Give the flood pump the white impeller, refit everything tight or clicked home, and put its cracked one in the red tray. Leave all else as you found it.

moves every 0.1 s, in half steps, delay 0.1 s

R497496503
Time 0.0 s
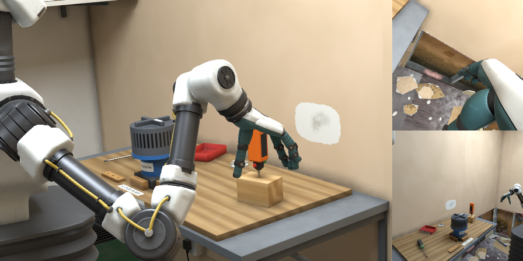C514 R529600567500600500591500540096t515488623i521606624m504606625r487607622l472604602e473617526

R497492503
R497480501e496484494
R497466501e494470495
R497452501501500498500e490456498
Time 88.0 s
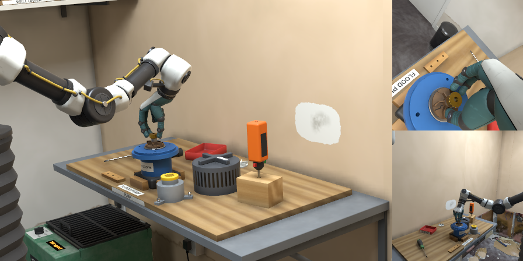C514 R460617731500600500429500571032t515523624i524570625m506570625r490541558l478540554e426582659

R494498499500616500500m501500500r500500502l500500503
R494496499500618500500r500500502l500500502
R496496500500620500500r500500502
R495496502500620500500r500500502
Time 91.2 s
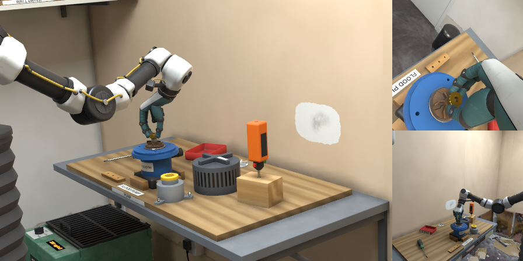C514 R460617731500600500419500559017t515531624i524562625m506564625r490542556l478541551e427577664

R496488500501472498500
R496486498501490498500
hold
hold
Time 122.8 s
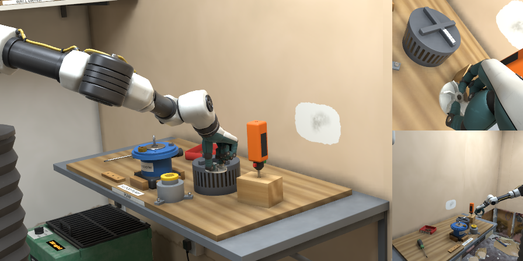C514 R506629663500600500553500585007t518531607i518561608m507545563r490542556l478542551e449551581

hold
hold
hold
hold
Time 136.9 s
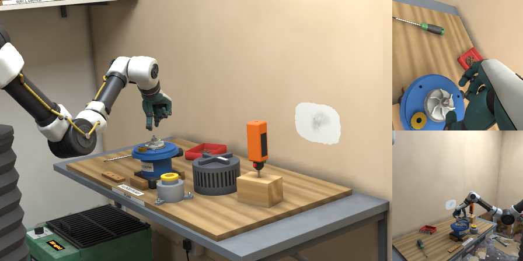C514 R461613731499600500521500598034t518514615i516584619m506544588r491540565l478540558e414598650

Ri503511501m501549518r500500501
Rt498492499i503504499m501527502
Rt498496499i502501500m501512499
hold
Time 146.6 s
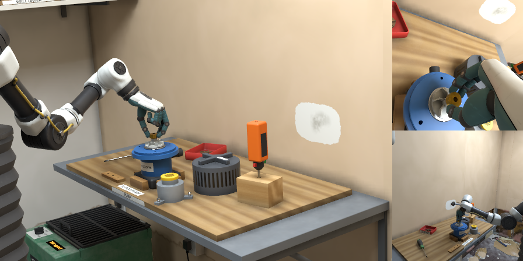C514 R460617732499600501600501497016t515531624i524562626m506563625r490542556l478542551e393594668

R496498498498574499500t501504499i499498499m500498499
R496498498498524499500t500499500i500501500m500501500r500499500
R496500498500462500500t500497500i500503500m500503500r500499500
R495500498500414500500t500495500i500505500m500505500
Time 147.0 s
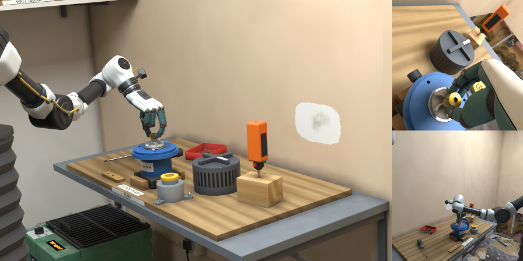C514 R460617732500600500587500451019t515529625i524563626m506564625r490542556l478542550e395586676

R495498498500386500500t500493500i500509500m500507500r500499504l500498504
R497494497500380500500t500496500i500506500m500505500l500499503
R499494497501382498500m500502500r500499507l501498506
R499496497501382498500l501499502
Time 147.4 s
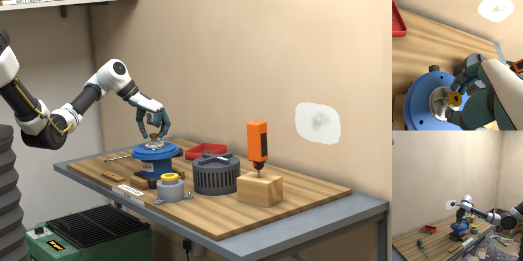C514 R460618731499600500599501515032t515523625i524570626m506571626r490541559l478541553e393596665

R498498499500382500500r500500504l500500502
R498496499502380501500i500499500r500500502l500500502
R498496499502380501500r500500502
R496496498502380501500r500500502
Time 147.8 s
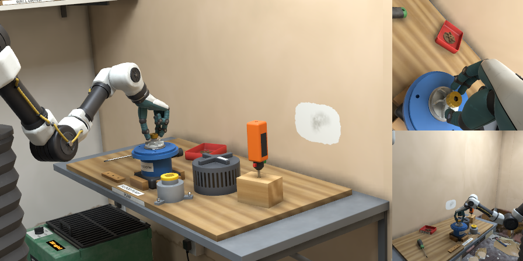C514 R460618731500600500548500588032t515523625i524570625m506571626r490540564l478540557e408600650

R496496498499380502500l500500502
R498494499499380502500
R498494499501382503500
R498494499501388503500t500505500i500495500m500495500l501499501
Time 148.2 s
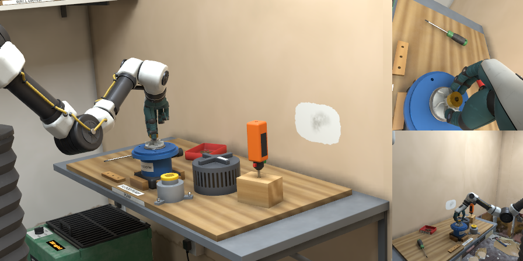C514 R460618731501600499468501595032t515523625i524570625m506571626r490540566l478540559e423590652

R498494499501404503500t500506500
R498494499500420500500i500494500m500494500
R497496497500430500500t500505500i500494500m500494500
R496494498500442500500t500504500i500499500m500494500
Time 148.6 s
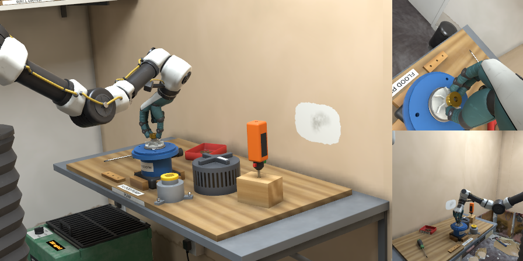C514 R460618732500600500422500562022t515528625i524565626m506566626r490540566l479539560e427579663

R497494497500464500500t500501499i499498499m500499499
R497496497500496500500t500506498i499496499m500497498r500500499l500501499
R497496497500532500500t500510496i499494498m500496497r500500497l500500497
R497496497500556500500t500510497l501500497
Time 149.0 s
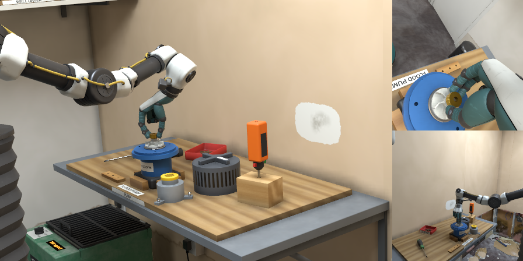C514 R460618732500600500409500543019t516530624i524563626m506563625r490540566l479539559e427572668

R497494497501564498500t500510497i499494498m500494498r500500497l501500497
R496494498501580498500t502510498r500500497l501500497
R496496498500596500500t503511497i498493498m500493497
R496496498500610500500t503513497i498492498m500492497r500500497l500500498
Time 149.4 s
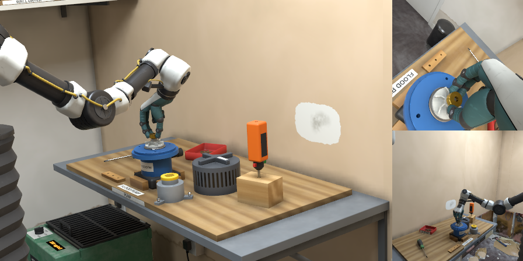C514 R460618731500600500434500575017t514531624i524563625m506564625r490540562l479539556e426584658

R496496498500616500500r500500497l500500498
R496496500500620500500l500500498
R496496500500622500500m499492497r499501497l500501498
R496496500498620499500
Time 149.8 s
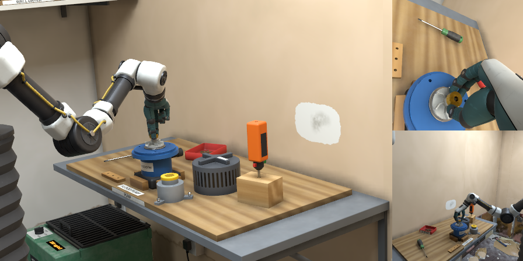C514 R460618731500600500506500600017t515531624i524563626m507563625r491540559l479539553e416597648

R496496500498620499500
R496496500499620497500
R496496500496620498500m500493497r500501499l500501499
R497496501496618498500
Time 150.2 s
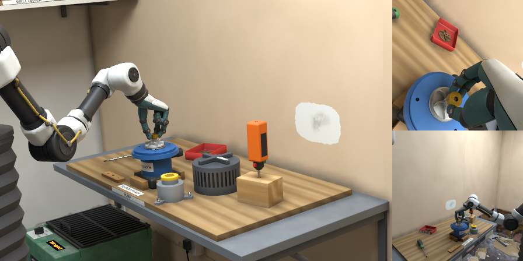C514 R460618731499600501578500563017t515531624i524563626m506563625r490541557l479540552e398601656

R497496501496620498500
R496496500498620499500
R497496501498618499500t502513496r500502499l500501500
R496494498498592499500
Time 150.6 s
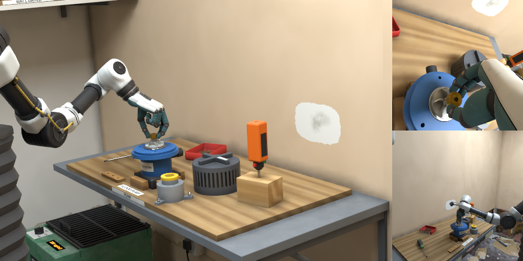C514 R460618732499600500599501486017t515531624i524563626m506563625r490542556l478541551e393593670

R496494498499548497500
hold
hold
hold
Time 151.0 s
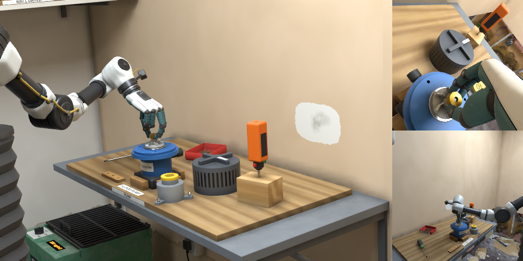C514 R460618732501600500585499448017t515531624i524562626m506563625r490543556l478542551e396584677

hold
Rt501509497i499495498m500496498
R498496499500494500500t500503500i500498500m500499500
R498496499499456502500t500499500i500501500m500501500
R496496498501412503500t500497500i500503500m500503500
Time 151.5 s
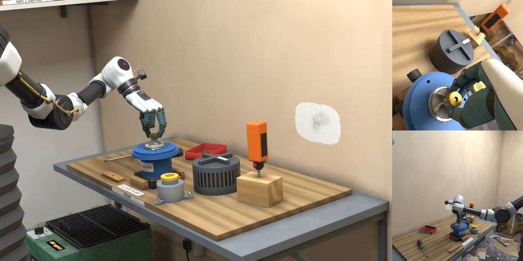C514 R460618732500600500586500449018t515530624i524563626m506563625r490543556l478542551e396585677

R496496498502388501500t500495500i500506500m500505500
R496496498501382498500t500493500i500507500m500507500r500499502l500500503
R498496499501382498500t500496500i500505500m500505500r500498506l501498505
R499498497501380498500i500502500m501502500r500498504l501497506
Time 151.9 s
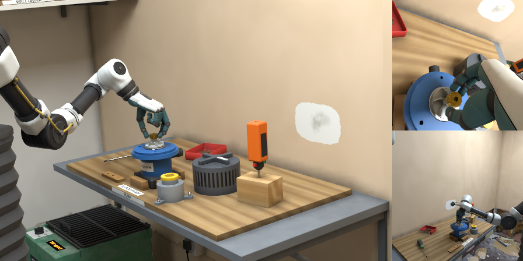C514 R460618732499600500599501514028t515525624i524569626m506568625r490543556l478542551e393596665

R499498497500380500500r500498506l500499503
R496498498500382500500r500499505l500500502
R496496498502382501500r500499505l500500502
R496496498501380503500r500500502
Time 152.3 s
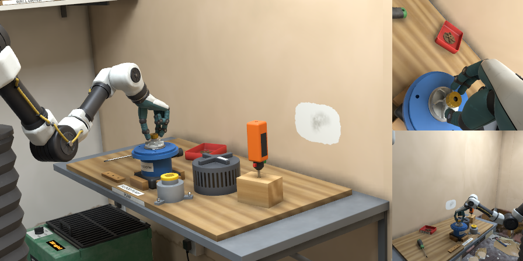C514 R460618731501600500548500588032t515524624i524571626m507570625r490540564l478540557e408600651

R499496497499380502500r500500501
R498496499499380502500l501500501
R498496499501382503500
R498494499501386503500t500505500i500494500m500495500
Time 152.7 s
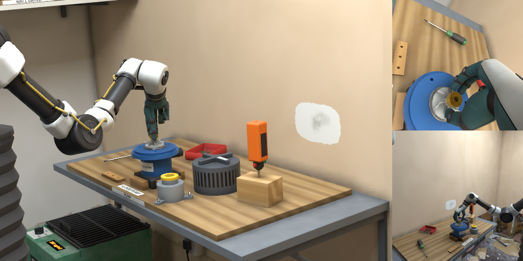C514 R460618731501600499478501598032t515523624i524571626m507570625r490540566l478540559e420594650

R499494497501400503500
R498494499499418502500t500505500i500493500m500495500l500499501
R496496498500432500500t500504500i499493500m500495500
R495494498500444500500t500504500i499498500m500495500
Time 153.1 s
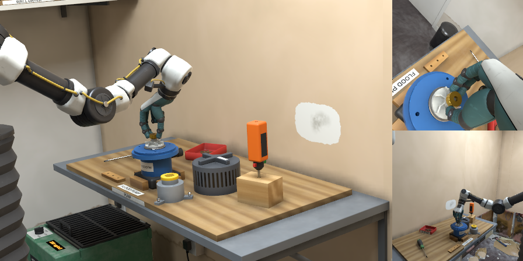C514 R460618732500600500418500557021t515528624i524565626m507565625r490540566l479539560e427574666

R497496497500466500500t500499500m500494500
R497496497500496500500t500502499i500495498m500499499
R497496497501530498500t500507498i500492498m500497498r500500499l500501498
R498496495501554498500t500513497i499491498m499496498r500500497l501500497
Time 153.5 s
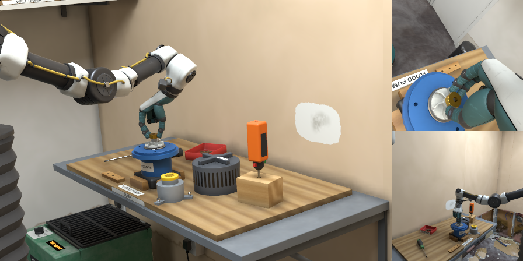C514 R460618732499600500408500540020t515528625i524564626m507562626r490540566l479539560e427569670

R498496495500566500500t501514496i498491497m499494497l501500497
R497496497500580500500t503514496i498491497m499493497r500500497l501500497
R496496498498600499500t504513496i498490497r500500497
R496496498500614500500r500500497l500500498
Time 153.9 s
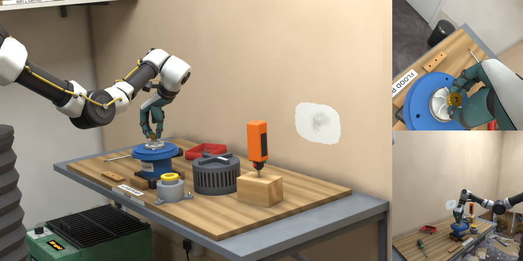C514 R460618731500600500433500574017t513531624i524562626m506562625r490540563l479539557e426583658

R496496498500618500500t504513496r500500497l500500498
R496496498501618498500
R496496500501622498500r500501497l500501498
R496496500501622498500
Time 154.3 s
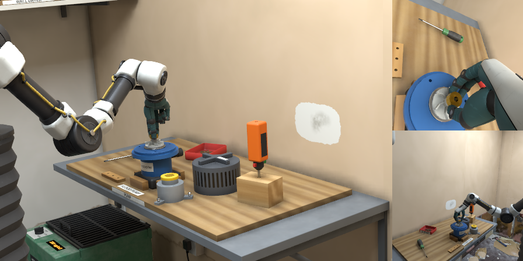C514 R460618731500600499505501600017t514531624i524563626m506562625r491540559l479539554e416597649

R496496500500622500500
R496496500498622499500t504513497r499501499l500501498
R496496500499622497500
R496496500499620497500
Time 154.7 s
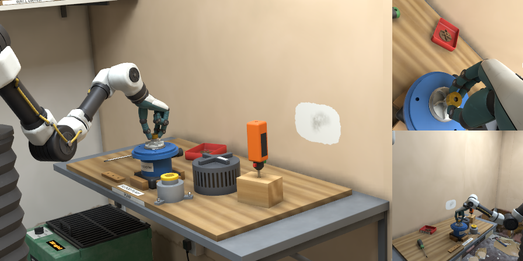C514 R460618731499600500583501555017t514530624i524563626m506562625r490541557l478541552e396600660

R496496500499620497500t504514496m500494498r500501499l500501499
R496496500498622499500
R497496501498620499500t504513496m500495498
R497494501499592497500t502506499i499495499m500497499
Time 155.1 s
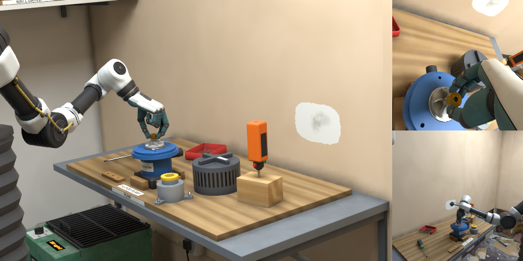C514 R460618731499600500599501486017t515530624i524562626m506562625r490542556l478542551e393593670

R496494500499550497500t500499500i500501500m500501500r500499501l500499500
R496496500500488500500t500498500i500503500m500502500
R496496500502430501500t500496500i500505500m500504500
R496496498500394500500t501493500i500508500m500507500r500499502l501499502
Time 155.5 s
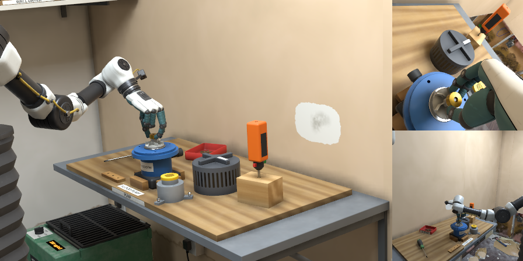C514 R460618732500600500588500453020t514529624i524564626m506564625r490541557l478541551e396585677

R497496497500382500500t501495500i500506499m500507499r500499504l501499505
R499496497500382500500t501498500i500503499m500504500r500499504
R499496497501380498500r500500506
R498496499501380498500i499499500l500500502
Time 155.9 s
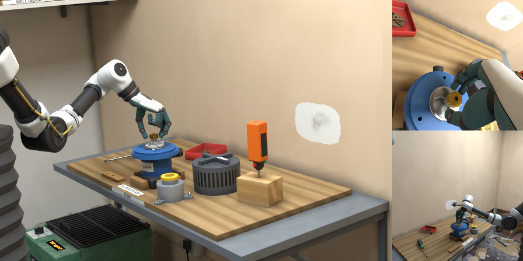C514 R460618732499600500597501526033t515523624i524571625m506571625r490540560l478540555e394598663

R496498498500378500500m501499500
R496498498500378500500r500500502l500500502
R499496497502380501500
R499496497501382503500l500500502
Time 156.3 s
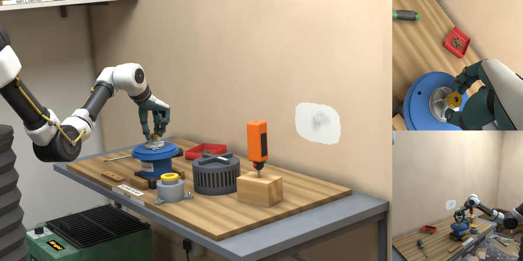C514 R460618731501600499545500589032t515524624i523570625m507570625r490540565l478540557e406601651

R499496497499382502500
R498496499499382502500
R498496499501384503500
R498494499501396503500t500505500i500495500m500495500l501499501
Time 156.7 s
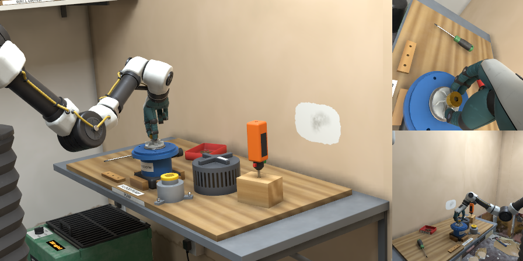C514 R460618731501600499466501594031t515524624i523570625m507570625r490540566l478540559e422592651

R498494499499412502500
R496494498500426500500t500505500i500495500m500495500
R496494498500436500500t500504500i500495500m500495500
R496494498500456500500t500504500i500495500m500495500
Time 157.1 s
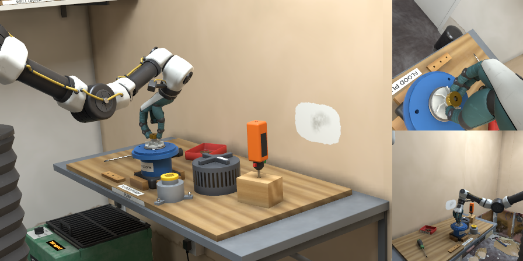C514 R460618732500600500417500556022t515528624i523565625m507565625r490540566l479539560e427576665

R496494498500480500500t499504500i500499500m500499500
Rt500505499i500497499m499499499
Rt500510497i499495498m499497498r500501498l500500498
Rt501514495i499492497m499493497r500500497l501500497
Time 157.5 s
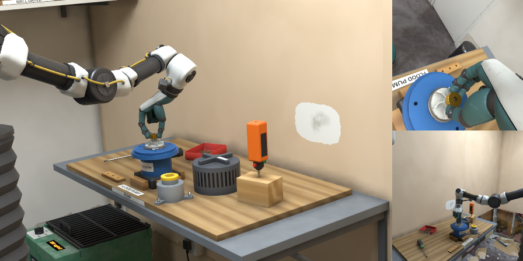C514 R460618732500600500408500538020t516529625i524565626m507563626r490540566l479539560e428568671

hold
Rt501513496i499491498m500492498r500500497l501501497
Rr500500497
Rl500500498
